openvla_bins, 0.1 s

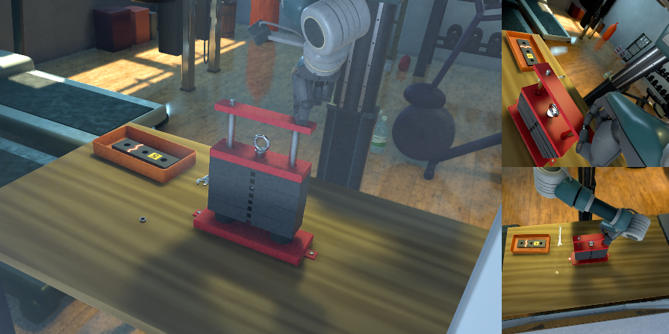R 85 -80 799, -7 87 50, 1 -50 87, 2, tips 18 34 106, 18 58 109, 7 45 63, -10 42 56, -22 41 51. Base. Camera 1395, 7 -87 -49

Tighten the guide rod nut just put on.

128 128 128 124 167 150 1 128 128 128 128 128 128 128 128 128 128 128 128 128 128 128 128 128 128
